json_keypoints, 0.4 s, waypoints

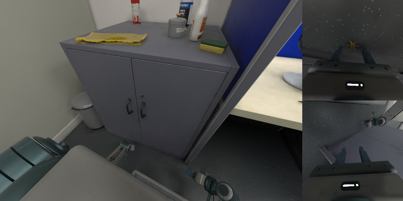R 365 -88 315, 24 70 -67, -14 71 70, 42. L 417 393 36, 29 11 -95, -34 94 0, 62. Camera 125 36 1065, 65 31 -69, 43 -90 0
{"right": {"points": [335.9, -173.0, 395.4, 369.4, -110.4, 293.8, 360.8, -66.6, 337.0]}, "left": {"points": [382.0, 379.8, 149.8, 402.9, 430.9, 35.7, 430.9, 354.2, 35.7]}}

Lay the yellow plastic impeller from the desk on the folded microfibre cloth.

{"right": {"points": [335.8, -173.0, 395.5, 369.3, -110.4, 293.9, 360.8, -66.6, 337.1]}, "left": {"points": [381.7, 379.9, 128.0, 403.5, 428.7, 14.1, 430.5, 358.1, 14.1]}}
